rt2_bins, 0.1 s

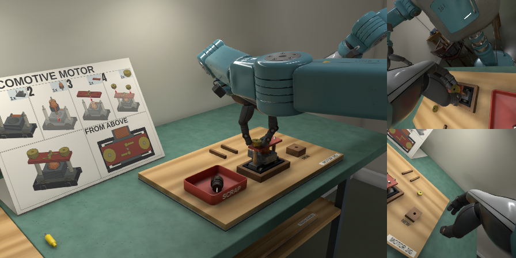R 468 -212 170, 0 0 -100, 99 -15 0, 42, tips 15 18 124, 24 76 126, 7 75 125. L 518 45 113, 0 -1 -100, 76 65 -1, 19, tips 16 -28 124, 24 -63 125, 6 -62 124. Base. Camera 114 822 472, 57 -74 -36, -79 -61 1

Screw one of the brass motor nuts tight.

0 128 128 128 128 128 128 144 128 128 128 128 128 128 128 128 128 128 128 128 129 128 154 197 127 129 128 128 127 128 128 128 128 128 128 128
